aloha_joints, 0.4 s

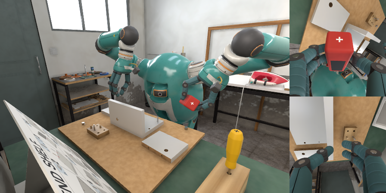R joints 141 29 -80 79 105 -102 74, 482 52 199, 17 -19 -97, 98 12 15, 16, tips 0 -17 145, 12 16 146, -12 16 146. L joints 107 118 -70 108 -36 82 -49, 396 344 198, 6 -59 -81, 39 -73 56, 36, tips 0 27 145, 12 -26 146, -12 -26 146. Torso joints 391. Base. Camera 874 567 391, -69 -64 -32, -67 74 -3
[1.865, 2.064, -1.229, 1.886, -0.635, 1.433, -0.851, 0.28, 0.000, 0.027, 0.145, 0.012, -0.026, 0.146, -0.012, -0.026, 0.146, 2.463, 0.503, -1.405, 1.375, 1.827, -1.786, 1.286, 0.13, 0.000, -0.017, 0.145, 0.012, 0.016, 0.146, -0.012, 0.016, 0.146, 0.391, 0.000, 0.000, 0.000]

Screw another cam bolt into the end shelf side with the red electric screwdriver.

[1.924, 2.072, -1.206, 1.971, -0.551, 1.376, -1.209, 0.17, 0.000, -0.003, 0.133, 0.012, -0.001, 0.138, -0.012, 0.002, 0.134, 2.356, 0.649, -1.455, 1.383, 1.708, -1.685, 0.919, 0.13, 0.000, -0.017, 0.145, 0.012, 0.017, 0.147, -0.012, 0.015, 0.147, 0.391, 0.000, 0.000, 0.000]
